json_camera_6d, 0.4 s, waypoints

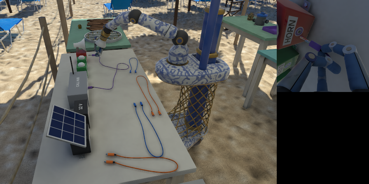R -360 -313 1743, -46 79 41, 87 29 40, 14, tips 0 28 102, 8 0 137, -9 1 138. Base. Camera 735, 1 -84 -54
{"arm": {"position": [-0.360, -0.313, 1.743], "rotation": [-0.199, -0.539, 0.819, 0.866, 0.294, 0.404], "gripper": 0.014, "thumb": [0.000, 0.028, 0.102], "index": [0.008, 0.000, 0.137], "middle": [-0.009, 0.001, 0.138]}, "base": [0.000, 0.000, 0.000]}

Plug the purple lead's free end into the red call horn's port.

{"arm": {"position": [-0.367, -0.307, 1.748], "rotation": [-0.135, -0.544, 0.828, 0.881, 0.317, 0.351], "gripper": 0.011, "thumb": [0.000, 0.029, 0.103], "index": [-0.006, -0.001, 0.129], "middle": [0.006, -0.002, 0.129]}, "base": [0.000, 0.000, 0.001]}
